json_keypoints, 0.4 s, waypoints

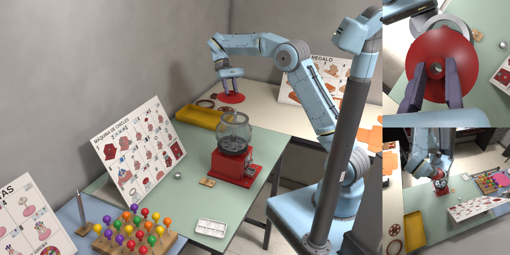R 489 226 349, -64 7 -76, 11 99 0, 26. Base. Camera -616 843 918, 80 -33 -50, -38 -92 0
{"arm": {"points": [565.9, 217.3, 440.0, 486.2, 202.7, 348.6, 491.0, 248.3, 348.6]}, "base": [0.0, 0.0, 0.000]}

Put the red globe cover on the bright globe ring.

{"arm": {"points": [510.6, 244.4, 425.2, 435.1, 223.2, 333.9, 432.3, 243.2, 333.8]}, "base": [0.0, -0.1, 0.000]}
